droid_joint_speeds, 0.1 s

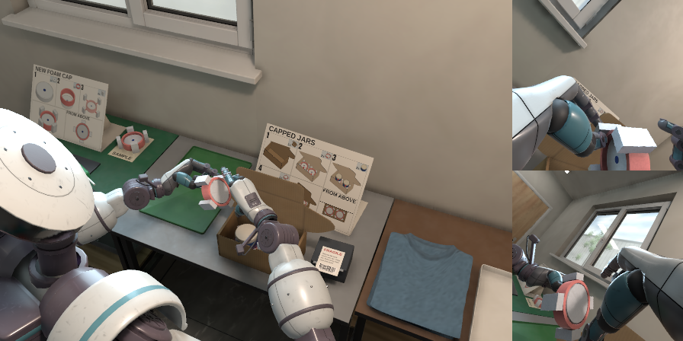R joints 46 40 -49 118 89 -17 -37, 596 79 348, 34 74 -59, 21 55 81, 82, tips 21 -12 152, 22 128 153, 8 54 93. L joints 9 40 -10 118 61 -13 59, 635 193 303, 40 -91 -12, -91 -39 -13, 2, tips 22 -41 153, 25 -72 155, 9 -55 83. Torso joints 542. Base. Camera -129 -640 1376, 56 48 -68, 63 -77 -2

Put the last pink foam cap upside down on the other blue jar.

[-0.02, -0.15, -0.09, -0.05, -0.43, 0.15, 0.24, 0.31, 0.000, 0.000, 0.000, 0.000, 0.000, 0.000, 0.000, 0.000, 0.000, 0.00, 0.01, -0.01, -0.01, 0.02, 0.02, 0.00, 1.00, 0.000, 0.000, 0.000, 0.000, 0.000, 0.000, 0.000, 0.000, 0.000, 0.000, 0.000, 0.000, 0.00]
